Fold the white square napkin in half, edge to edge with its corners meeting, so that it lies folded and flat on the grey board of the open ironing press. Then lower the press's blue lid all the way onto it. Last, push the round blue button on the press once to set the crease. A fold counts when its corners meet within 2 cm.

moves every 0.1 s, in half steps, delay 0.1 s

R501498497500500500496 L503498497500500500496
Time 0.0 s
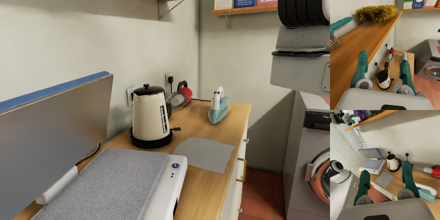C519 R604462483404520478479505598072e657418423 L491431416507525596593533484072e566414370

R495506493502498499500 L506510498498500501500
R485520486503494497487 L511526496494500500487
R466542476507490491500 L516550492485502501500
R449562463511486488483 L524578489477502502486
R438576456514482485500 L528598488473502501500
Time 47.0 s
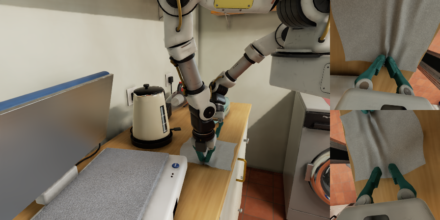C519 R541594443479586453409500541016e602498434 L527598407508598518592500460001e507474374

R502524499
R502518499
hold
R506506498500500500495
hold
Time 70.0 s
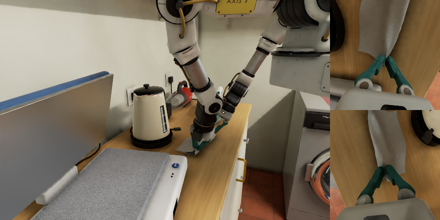C519 R543592452444579475423461550002e613485450 L523593420487594531581529448001e506477370

R533518480e540522528 L531518480e509560431
R526510484e533516522 L526510484e515550440
R516504490 L518504491e511530464
L507500495
hold
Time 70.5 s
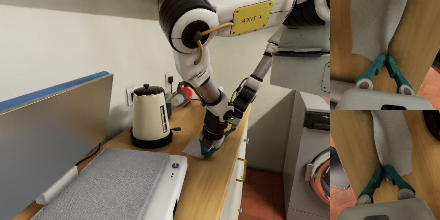C519 R550597447444579475423461550002e622490456 L530597416487594531581529448001e509491355

R502498499
hold
hold
hold
hold
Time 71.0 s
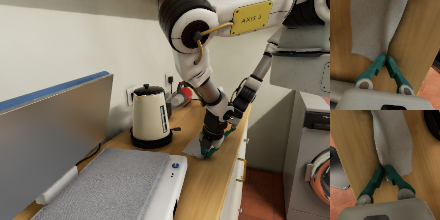C519 R550597448444579475423461550002e622490456 L530597416487594531581529448001e509491354

hold
hold
hold
hold
hold
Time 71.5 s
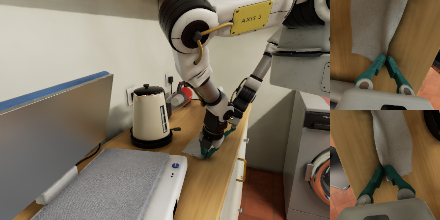C519 R550597448444579475423461550002e622490456 L530597416487594531581529448001e509491354

hold
hold
hold
hold
hold
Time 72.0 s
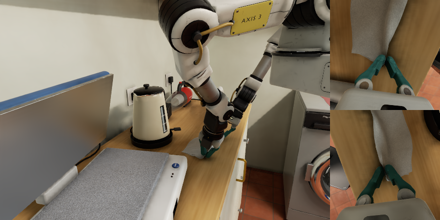C519 R550597448444579475423461550002e622490456 L530597416487594531581529448001e509491354

hold
hold
hold
hold
hold
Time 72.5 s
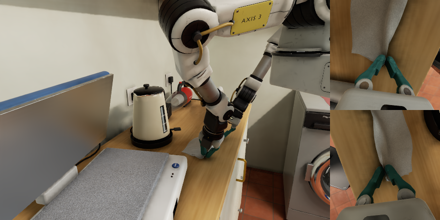C519 R550597448444579475423461550002e622490456 L530597416487594531581529448001e509491354

hold
hold
hold
hold
hold
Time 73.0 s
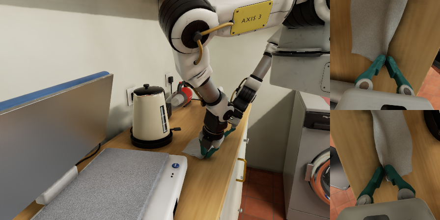C519 R550597448444579475423461550002e622490456 L530597416487594531581529448001e509491354

hold
hold
hold
hold
hold
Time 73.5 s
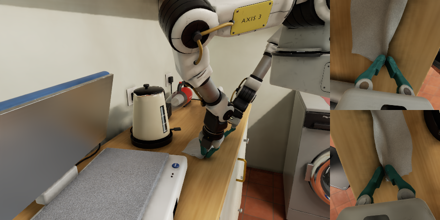C519 R550597448444579475423461550002e622490456 L530597416487594531581529448001e509491354

hold
hold
hold
hold
hold
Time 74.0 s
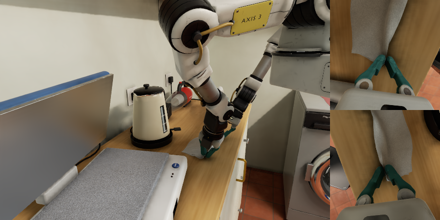C519 R550597448444579475423461550002e622490456 L530597416487594531581529448001e509491354

hold
hold
hold
hold
hold
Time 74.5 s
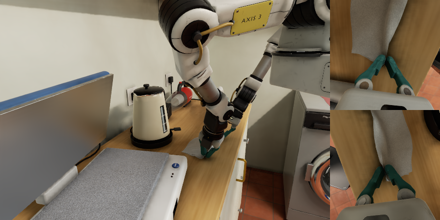C519 R550597448444579475423461550002e622490456 L530597416487594531581529448001e509491354

hold
hold
hold
hold
hold
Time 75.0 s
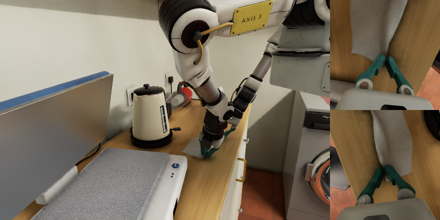C519 R550597448444579475423461550002e622490456 L530597416487594531581529448001e509491354

hold
hold
hold
hold
hold
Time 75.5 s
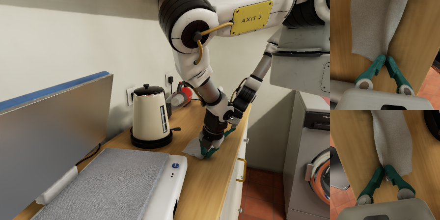C519 R550597448444579475423461550002e622490456 L530597416487594531581529448001e509491354

hold
hold
hold
hold
hold
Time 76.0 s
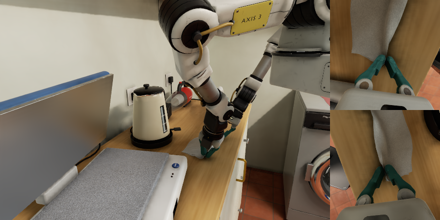C519 R550597448444579475423461550002e622490456 L530597416487594531581529448001e509491354

hold
hold
hold
hold
hold
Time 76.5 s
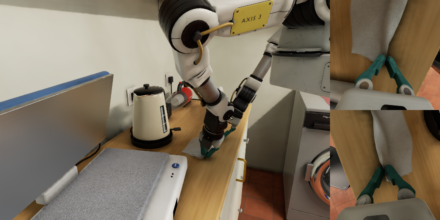C519 R550597448444579475423461550002e622490456 L530597416487594531581529448001e509491354

hold
hold
hold
hold
hold
